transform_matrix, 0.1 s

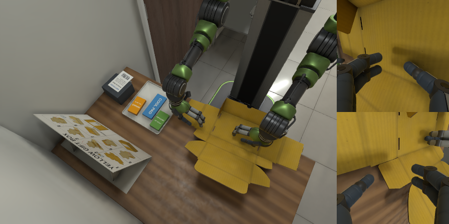R 560 -95 66, 0 68 -73, -13 73 67, 61, tips 0 -40 145, 12 38 146, -12 38 146. L 500 102 34, -2 -61 -79, 3 79 -61, 35, tips 0 27 145, 12 -26 146, -12 -26 146. Base. Camera 930 103 979, -34 -32 -88, -55 83 -9
right matrix: -0.992 -0.128 -0.003 0.560 -0.096 0.727 0.679 -0.095 -0.084 0.674 -0.734 0.066; gripper: 0.061; thumb: 0.000 -0.040 0.145; index: 0.012 0.038 0.146; middle: -0.012 0.038 0.146
left matrix: -0.999 0.033 -0.016 0.500 0.036 0.793 -0.608 0.102 -0.007 -0.608 -0.794 0.034; gripper: 0.035; thumb: 0.000 0.027 0.145; index: 0.012 -0.026 0.146; middle: -0.012 -0.026 0.146
base: 0.000 0.000 0.000

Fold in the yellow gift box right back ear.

right matrix: -0.992 -0.130 0.005 0.566 -0.096 0.758 0.645 -0.101 -0.087 0.639 -0.764 0.045
left matrix: -0.999 0.027 -0.023 0.496 0.036 0.788 -0.614 0.100 0.001 -0.615 -0.789 0.024; gripper: 0.056; thumb: 0.000 0.047 0.148; index: 0.012 -0.026 0.147; middle: -0.012 -0.026 0.147
base: 0.000 0.000 -0.001
